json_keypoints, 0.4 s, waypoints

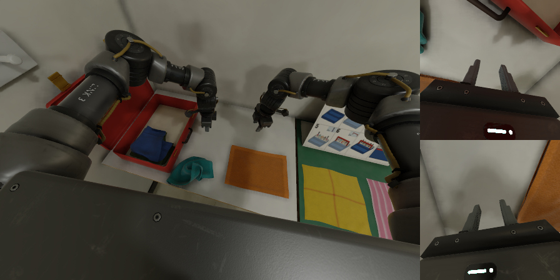R 617 -152 901, 13 3 -99, -95 -28 -14, 42. L 574 108 898, 14 2 -99, 98 14 14, 43. Base. Head 10 58. Camera 119 13 1499, 52 9 -85, 17 -98 0
{"right": {"points": [600.8, -156.1, 1020.2, 646.5, -143.7, 905.6, 587.3, -161.2, 897.1]}, "left": {"points": [557.8, 105.0, 1016.7, 605.3, 111.9, 902.2, 543.4, 103.2, 893.4]}, "base": [0.0, 0.0, 0.000], "head": [0.175, 1.013]}

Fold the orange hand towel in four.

{"right": {"points": [495.0, -170.6, 1029.5, 535.7, -155.6, 913.3, 480.5, -183.9, 907.1]}, "left": {"points": [544.5, 70.3, 1020.5, 590.3, 60.5, 905.6, 531.0, 80.5, 897.5]}, "base": [-0.1, 0.0, 0.000]}
